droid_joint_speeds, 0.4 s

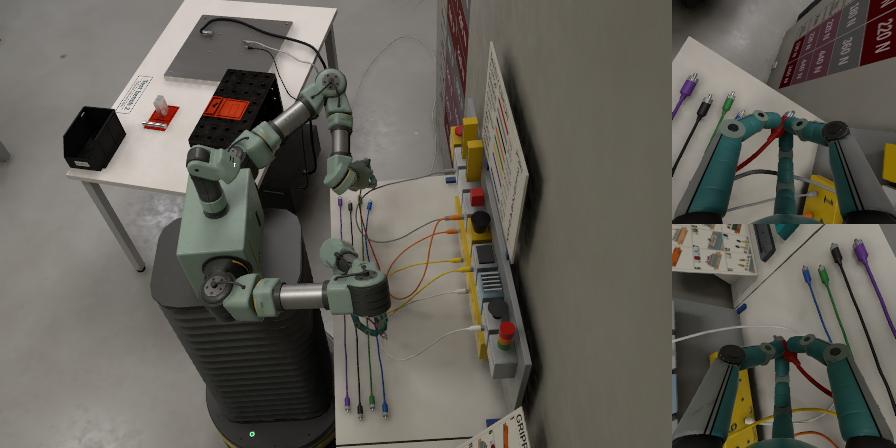R joints 103 14 -123 132 127 -137 47, 413 -202 945, 40 -63 -67, -36 56 -74, 8, tips 0 -8 143, 13 5 145, -13 5 145. L joints 107 42 -127 139 115 -138 31, 411 350 963, 33 65 -69, 32 60 73, 8, tips 0 8 143, 13 -5 145, -13 -5 145. Torso joints 363. Base. Camera 447 -1100 2553, -7 62 -78, 99 -2 -11

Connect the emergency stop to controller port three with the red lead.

[-0.04, -0.34, 0.28, -0.17, -0.18, -0.10, -0.47, 1.00, 0.000, 0.000, 0.000, 0.000, 0.000, 0.000, 0.000, 0.000, 0.000, -0.11, 0.44, 0.48, 0.11, -0.41, 0.05, -1.04, 1.00, 0.000, 0.000, 0.000, 0.000, 0.000, 0.000, 0.000, 0.000, 0.000, -0.001, 0.000, 0.000, 0.000]
